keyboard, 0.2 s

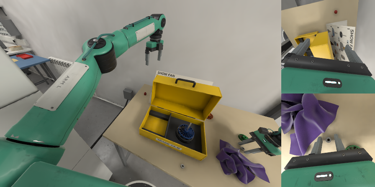R 614 609 221, -47 88 5, 11 0 99, 38. L 86 237 628, 0 100 0, 73 0 69, 110. Base. Camera 630, 0 64 77, 100 0 0

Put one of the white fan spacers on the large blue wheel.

R> f5
